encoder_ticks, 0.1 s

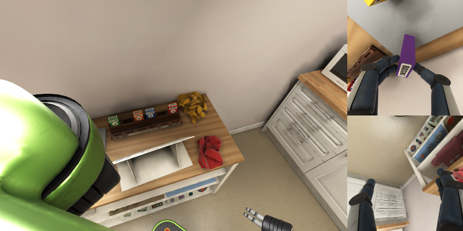R joints -3 -26 118 -32 -80 -77, 368 -239 122, 32 17 -93, -1 98 17, 126, tips 0 -75 146, 12 74 147, -12 74 147. L joints 77 25 60 12 -42 -160, 289 812 123, 42 0 -91, -6 100 -3, 23, tips 0 20 145, 12 -19 147, -12 -22 147. Torso joints 837. Base. Head 32 52. Camera 95 43 975, 52 32 -79, 53 -85 0
2013,1757,3395,1688,1142,1172,126,0,-75,146,12,74,147,-12,74,147,2926,2336,2728,2182,1573,231,23,0,20,145,12,-19,147,-12,-22,147,837,0,0,2048,2413,2640

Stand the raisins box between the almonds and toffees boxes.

2013,1758,3394,1689,1143,1172,126,0,-75,146,12,74,147,-12,74,147,2901,2300,2879,2162,1458,252,8,0,7,139,12,-6,142,-12,-10,143,837,0,0,2048,2411,2640
